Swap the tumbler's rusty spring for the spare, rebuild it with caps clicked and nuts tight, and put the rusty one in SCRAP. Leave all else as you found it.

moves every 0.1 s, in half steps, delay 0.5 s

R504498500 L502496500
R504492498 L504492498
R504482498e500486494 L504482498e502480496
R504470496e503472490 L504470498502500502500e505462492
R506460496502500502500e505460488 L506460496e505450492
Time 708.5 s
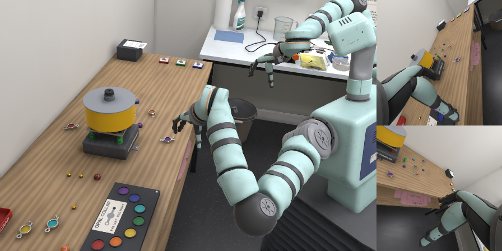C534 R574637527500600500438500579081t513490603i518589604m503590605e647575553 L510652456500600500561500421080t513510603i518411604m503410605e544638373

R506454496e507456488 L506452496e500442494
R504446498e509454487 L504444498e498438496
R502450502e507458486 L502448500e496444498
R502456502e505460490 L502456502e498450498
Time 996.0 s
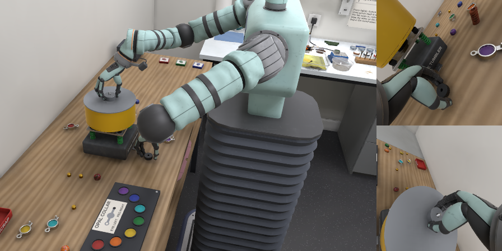C534 R444651509500600500408500460030t513518604i520560605m505561605e505621580 L478700491511599494587488452037t513486605i520436605m506435606e489615419

Lt500492498i500502499m500504498
Lt501485496i499505498m500507497
Lt501481495i499507498m499509497
Lt501483495i499508498
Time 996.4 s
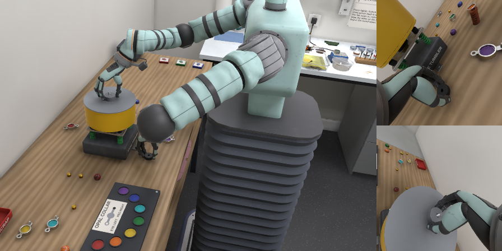C534 R444651509500600500408500460034t513516605i520563606m505563605e505621580 L478700491511599494587488452025t513480605i520442605m506442606e488615419

hold
R504486500
R504466500
R502456502
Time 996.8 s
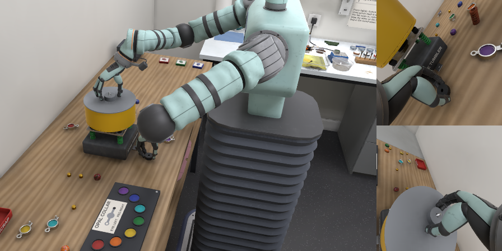C534 R444651509500600500408500460048t513509605i520570606m505570605e505621580 L478700491511599494587488452023t513479605i520443605m506443605e488615419

R502460502
R502468502
R502476502
R504484502
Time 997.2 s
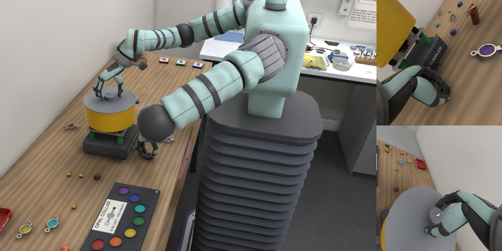C534 R444650509500600499408500460049t513509605i520570606m505571605e505620580 L478700491511599494587488452022t513478604i520443605m505444606e488615419

hold
hold
hold
hold
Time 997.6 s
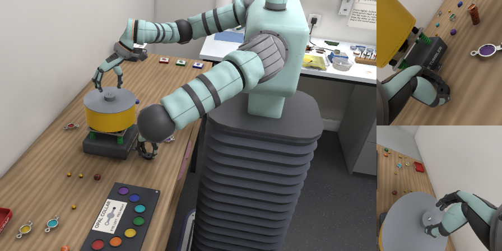C534 R444642509500600500408500460049t513509605i520570606m505571605e503617580 L478700491511599494587488452022t513478604i520443605m505444606e488615419

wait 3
R517496517 L502486500
R533496537 L502472500
R548496556 L502452502500502500500
R559496569 L502432504
R565498575 L500414504500506500500e485438489
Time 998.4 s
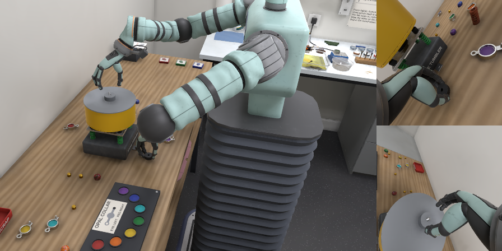C534 R444641509500600500408500460049t513509605i520570606m505571605e503616580 L478700491511599494587488452022t513478604i520443605m505444606e488615419

R569498577 L500402504500508500500e483424491
R569498577 L496396506500508500500
R567498575 L491398507498508500500
R559498569 L485398509498510500500
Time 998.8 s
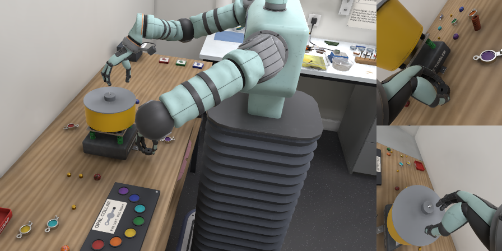C534 R452640518500600499408500460049t513508605i520570606m505571605e506618588 L478692491511599494587488452022t513478604i520443605m505444606e488612417

R550498558 L479398512500510498500
R537498541 L471402516500508498500
R526498528 L464406519500508500500
R519498519 L452416527500508500500
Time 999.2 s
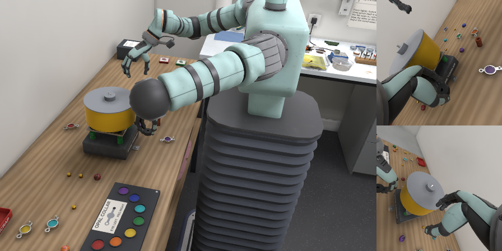C534 R466640535499600499408499460049t513508605i520570606m505571605e516622606 L477671492510599494584488447022t513478604i520443605m505444606e485597414

R513498513502500500500 L440428532500508500500
L427450539500510500500e485472535
L421472542500510500500
L427498539500508502500
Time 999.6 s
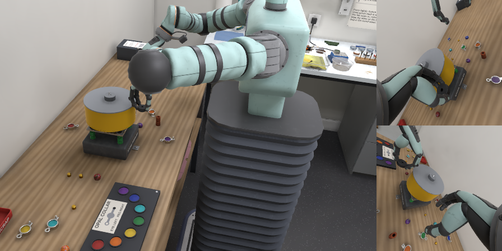C534 R475640546500600499408499460049t513508605i520570606m505571605e526621619 L472649495510599493580488441022t513478604i520443605m505444606e485580414

L440516532502506502500
L458524521t500485496i499509498m501509497
L477524510500502502500
L492520503
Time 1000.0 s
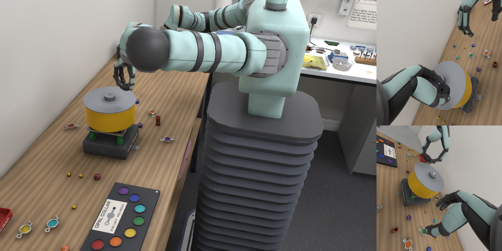C534 R477641548500600500408500460049t513508605i520570606m505571605e529621621 L457636503510599492575487436022t513478604i520443605m505444606e483570419

L500514500
hold
hold
hold
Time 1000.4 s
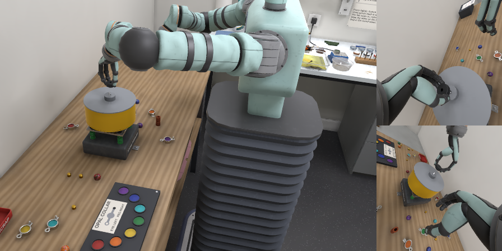C534 R477641548500600500408500460049t513508605i520570606m505571605e529620621 L445639509510599492573487433022t513478604i520444605m506444606e479573427

L502498500
hold
hold
Lt502484496
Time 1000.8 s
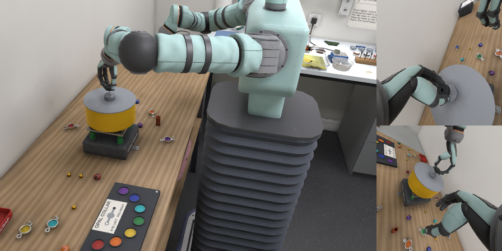C534 R477641548500600500408500460049t513508605i520570606m505571605e529620621 L444642509509599492573488432022t512478604i520444605m506443606e478576429

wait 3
L502498498
hold
R502498498 L502498498
L502496498
L502496498
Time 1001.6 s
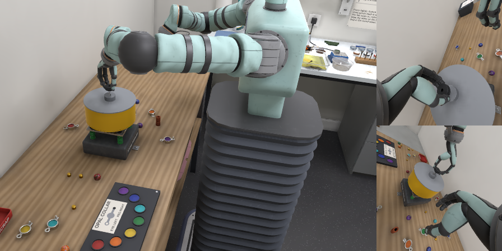C534 R477641548500600500408500460049t513508605i520570606m505571605e529620621 L444642510509599492573488432022t512479605i520444605m506444606e478576429

hold
L502498500t503484496
L502504500
L502512500
L500512498
L502508498
L504506500
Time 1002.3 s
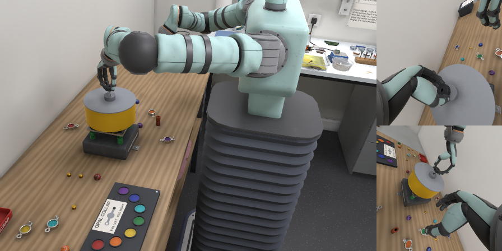C534 R477641548500600500408500460049t513508605i520570606m505571605e529621621 L444642509509599492573488432022t513479605i520444605m506444606e478576428

hold
L504496498
hold
Lt501487497i499507498m499506498
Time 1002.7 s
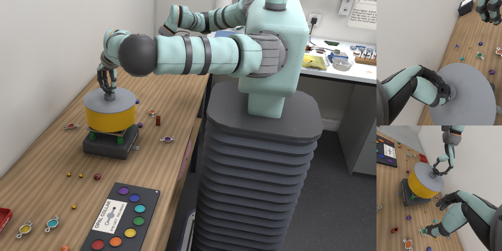C534 R477641548500600500408500460049t513508605i520570606m505571605e529621621 L443645509509599492573488432022t514479605i520444605m506444606e478577429

Lt500496499i500502499m500502499
Lt500501500i500499500m500499500
Lt500501500i500499500
Lt500502500i500499500m500499500
Lt500503500i500498500m500498500
L502498500t500505500i500495500m500494500
Li499494500m500493499
Lt499503500i500496500m500495499
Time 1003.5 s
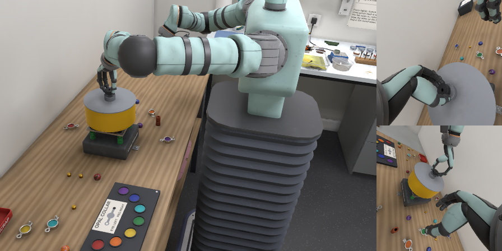C534 R477641548500600500408500460049t513508605i520570606m505571605e529620621 L443646509509599492573488432025t514480605i520442605m506442606e478578428

Lm500499500
L502496498500494500500
L502498498500456500500m499501500
L502498498500414500500
L502496500500396500500
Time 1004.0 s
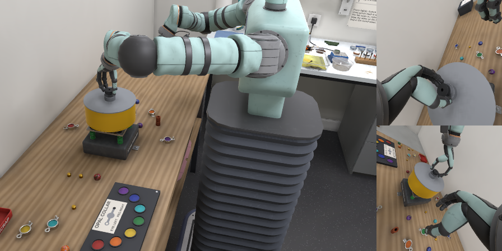C534 R477641548500600500408500460049t513508605i520570606m505571605e529621621 L443646509509599492573488432036t514485605i520436605m506436605e478578429

L502496500500394500500t500496500i500503500m500503500e487472573
L502496500498392502500t500494500i500505500m500505500
L502494498498392502500i500506500
L504494496498394500500t500494500i500506500m500505500
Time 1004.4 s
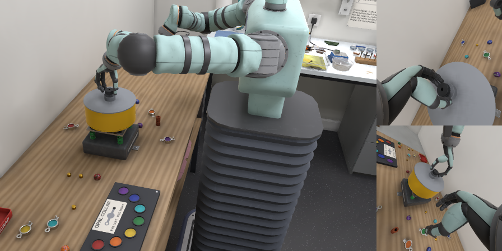C534 R477641548500600500408500460049t513508605i520570606m505571605e529621621 L444646509511599494586487451037t513486605i520436605m505436605e477577430

L504496496498400500500t500495500i500506500m500505500
L504496498500438502500t500499500i499501500m500505500
L502496500500480502500t501494498i499503499m500501499
L502496498t502488497i499506498m500504498
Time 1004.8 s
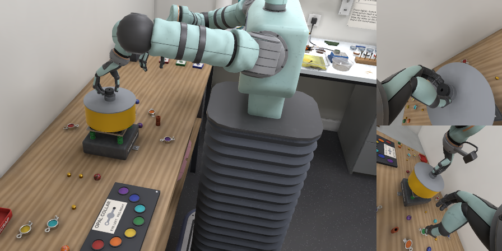C534 R477641548500600500408500460049t513508605i520570606m505571605e528621621 L443646509512599504595487530030t513482605i520439605m505440605e475571444

Lt502487497
Li499507498m500505498
hold
L502496498500526498500
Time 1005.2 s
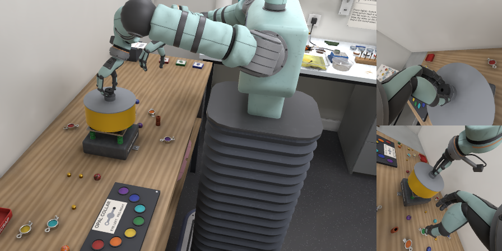C534 R477641548500600500408500460049t513508605i520570606m505571605e528621621 L444646509507599510563488577024t512480605i520442606m505443606e475566458

R502496498 L502496500500572498500
L500496500500604500500
L502496500502616500500
L502498500502618500500t502487496
L502498500500616500500t502486496i499509498m500506498e512532421
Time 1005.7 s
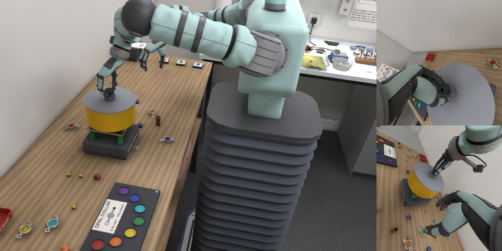C534 R477641548500600500408500460049t513508605i520570606m505571605e528621621 L444646509507599509563488577022t512478605i520443605m505443605e475566459

L504496502500616500500t502484495
L504496502502618500500i498510498m500506498
L504498500502616498500
L506498500500616500500m500507498
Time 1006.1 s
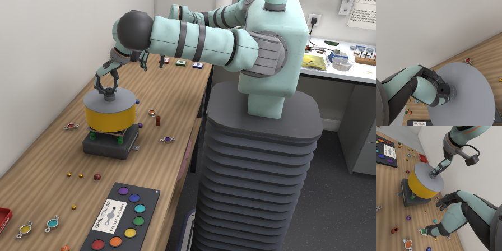C534 R477641548500600500408500460049t513508605i520570606m505571605e528621621 L444646509513599502598487518022t513478605i520443605m505443605e475572444

L506496500500616500500
L506498500500618500500
L506498500500618500500
L508498499500618500500
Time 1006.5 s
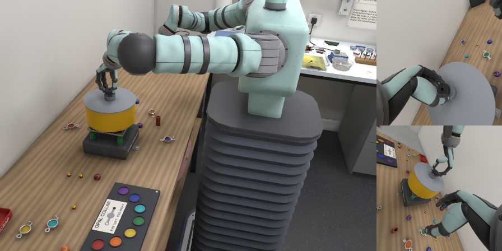C534 R477641548500600500408500460049t513508605i520570606m505571605e529620621 L443646509509599491575487435022t513477604i520442606m505443605e477578429

L508498499500618500500
L506496498500616500500
L506496496498616500500
L506496496498618502500
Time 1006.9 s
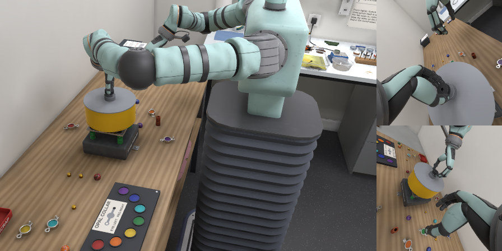C534 R477641548500600500408500460049t513508605i520570606m505571605e529620621 L443646509500599487497487401022t513477604i520442606m505443605e477587430

L504496494498618502500
L504496494498616502500
L504496494498616504500e504488550
L502496494500618504500e502478530
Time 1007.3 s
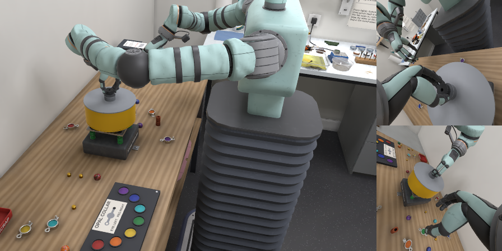C534 R477641548500600500408500460049t513508605i520570606m505571605e529620621 L443646509491599494421489440022t513478604i520443606m505444605e474593445

L500496494500618502500e499474514
L500496496498616502500t500483495m500504498e498478498
L500496496500616502500t500491498i500505499m500502499e495494482
L500496496500616500500t500501500i500501500m500501500
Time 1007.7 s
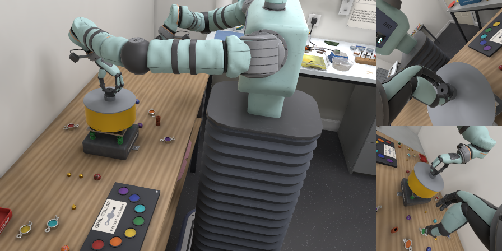C534 R477641548500600500408500460049t513508605i520570606m505571605e529620621 L444646509490599504404489525022t513478604i520444606m505445605e474592462

L500496498500588502500i500499500m500499500
L500496498500540502500t500502500i499499500m500499500
L502498498500484500500t500502500i500498500m500498500
L504498498500428500500t500502500i500497500m500497500
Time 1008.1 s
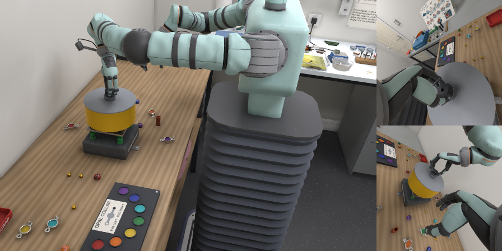C534 R477641548500600500408500460049t513508605i520570606m505571605e529620621 L444646509496599511460488591022t514478604i520443606m505445605e474588465

L504496500502394500500t499505499i500494499m500494500
L502496500502382500500t499505499m500494500
L504496500500384500500t499503500
L504496498500384500500t499500500
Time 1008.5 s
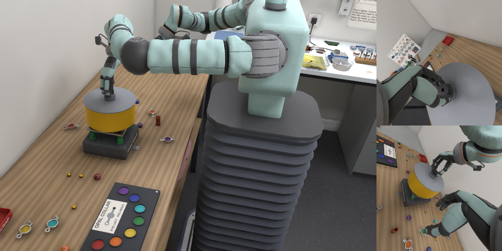C534 R477641548500600500408500460049t513508605i520570606m505571605e529620621 L444646509502599512521488597026t514481605i520442606m505443605e474592459

L504496498500384500500e499512484
L502496498500386500500e495534464
L502498498500386500500e496546442
L502498498500384500500
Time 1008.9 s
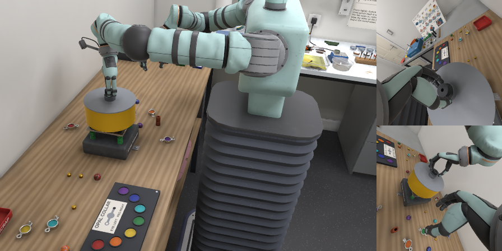C534 R477641548500600500408500460049t513508605i520570606m505571605e529620621 L444646509494599511453488587035t513485604i520437605m505438605e474585466

L502498498502384500500
L502498498502384502500
L500496500500384502500
L500496500502384500500
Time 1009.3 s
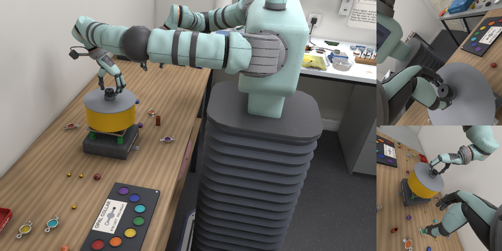C534 R477641548500600500408500460049t513508605i520570606m505571605e529620621 L444646509488599502402488518037t513486604i520435605m505436605e474587462

L500498498502386500500
L500498498500386502500
L502498500500386502500
L504496500502388500500
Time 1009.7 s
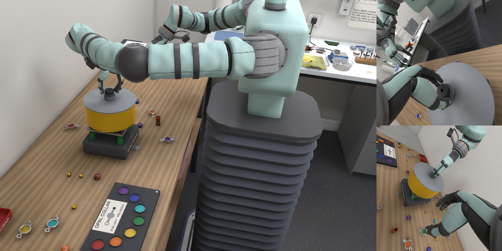C534 R477641548500600500408500460049t513508605i520570606m505571605e529620621 L444646509491599491425487435037t512486604i520435605m505436605e474591444

L504496500502390500500
L502496500502390500500
L500496500502388502500
L500496498500384502500e487472561
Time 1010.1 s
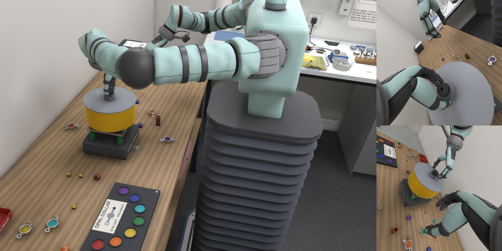C534 R477641548500600500408500460049t513508605i520570606m505571605e529620621 L443646509501599486504486401037t512486604i520435605m505436605e477585430

L500496498500382500500t500496500i500504500m500504500
Re500502500 L502496498498382500500t500495500e491468592
L502498498498384500500i500504500m500504500
L502496498498384500500t500496500i500504500m500504500
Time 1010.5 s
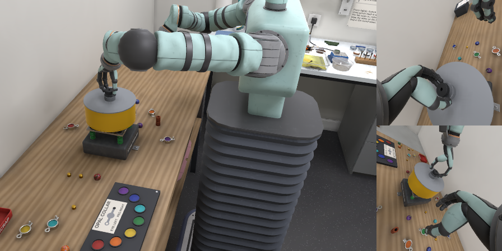C534 R477641548500600500408500460049t513508605i520570606m505571605e529620621 L444646509510599492577487437037t512486604i520435605m505436605e477574430

L504496498498400500500t500497500i500504500m500504500
L504496498498446500500t500500501i500504500m500504500
L504496498498484500500t501502500i500504500m500504500
Lt501496499i500501500m500501499
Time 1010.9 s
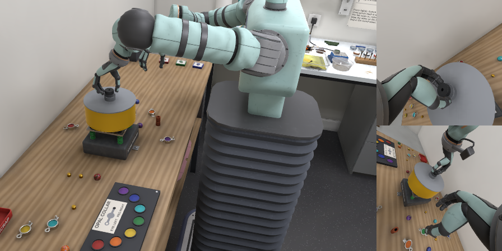C534 R477641548500600500408500460049t513508605i520570606m505571605e529620621 L444646509513599503597487520032t513483604i520438605m505439605e475567446

Lt501489497i500503499m500504498
L504498500500520500500t501485497i499505499m500506498
L502498500500564500500t501489498i499504499m500504499
L500498500500600500500t501490498i499506499m500505499
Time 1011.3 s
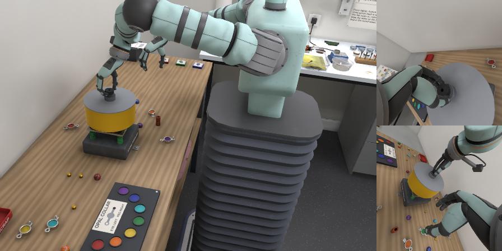C534 R477641548500600500408500460049t513508605i520570606m505571605e529620621 L443646509508599510563487576026t512481605i520442605m505443605e476563460

L500498500500614500500m500506498
L502498500500616498500t501489497i499507498m500507498
L502498500500616498500t501487497i499508498
L504498502502616500500t500486496m500507497e511528429
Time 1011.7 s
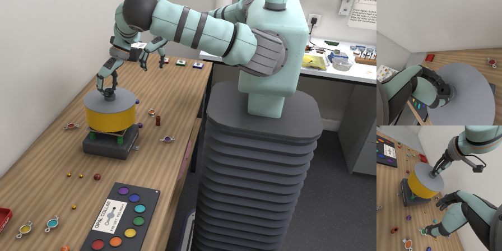C534 R477641548500600500408500460049t513508605i520570606m505571605e529620621 L444646509508599509567488573023t513479604i520443605m505444605e476564460

L506498502502614500500
L506498500500612500500
L504498500500610498500
L504498500500612498500
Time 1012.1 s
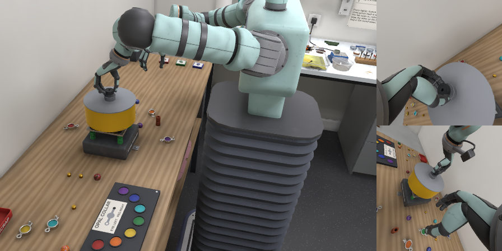C534 R477641548500600500408500460049t513508605i520570606m505571605e529621621 L444646509513599499599487501022t513479604i520443605m505444605e475569442

L506498500500614498500
L506498498500616500500
L506498498502618500500
L506498498500618500500
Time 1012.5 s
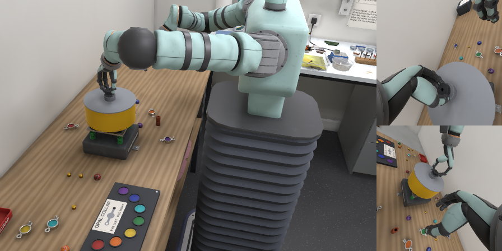C534 R477641548500600500408500460049t513508605i520570606m505571605e529620621 L444646509508599490564487424022t513478604i519443605m505444605e478575429

L506498498500616500500
L506498496500616500500
L506498496498618502500
L506498496498618502500e499492590
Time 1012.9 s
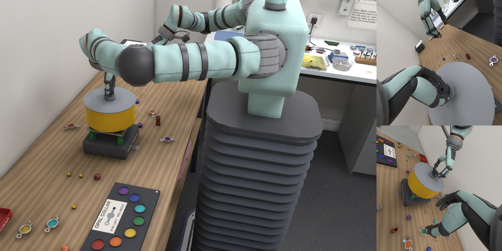C534 R477641548500600500408500460049t513508605i520570606m505571605e529620621 L443646509498599487484487402022t512478604i519443605m505444605e476586432

L504496494498616502500
L502496494498616502500
L502496496498618502500
L502496496498616504500e502486522
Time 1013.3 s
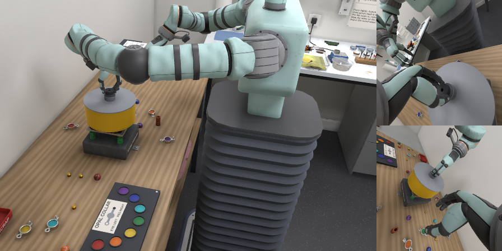C534 R477641548500600500408500460049t513508605i520570606m505571605e529620621 L444646509490599495413489451022t512479604i519443605m505444605e474592448

L500496496500616504500e500476500
L500496496500618502500t500489498i500505499m500504499e497482486
L500498496498618502500t500497500i500502500m500501500
L500496498500604502500t500501500i500499500m500499500
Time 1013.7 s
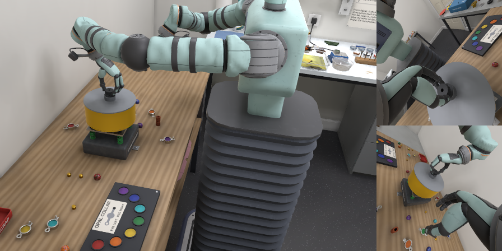C534 R477641548500600500408500460049t513508605i520570606m505571605e528621621 L444646509490599506408488537022t512479604i519444605m505445604e474591464

L500496498500560500500t500501500m500499500
L500498498500508500500t500502500i500499500m500498500
L502498498500448500500t500503500i500498500m500497500
L504498500500404502500t500505500i500495500m500494500
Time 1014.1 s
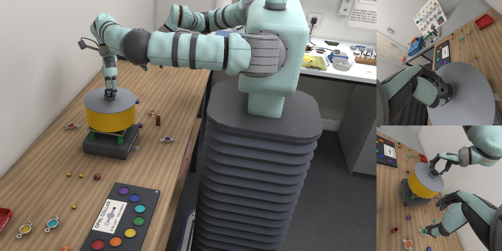C534 R477641548500600500408500460049t513508605i520570606m505571605e529620621 L444646509497599512472487595022t513479604i520444605m505445604e474587464

L504496500500386502500t500505500i500495500m500494500
L504496500500384500500t500503500
L504494498500384500500t500501500
L504496498500384500500t500499500i500499500
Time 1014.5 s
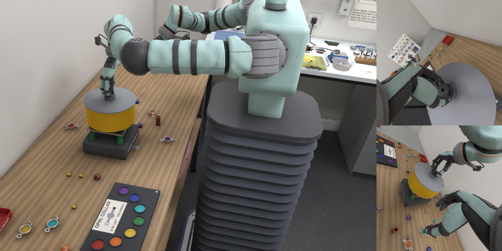C534 R477641548500600500408500460049t513508605i520570606m505571605e529620621 L444646509503599512517488598026t513481604i520442605m505443605e474592459

L502496498502386500500e496526468
L502498498502386500500e494548445
L502498498500384500500e497542432
L502498498500384500500
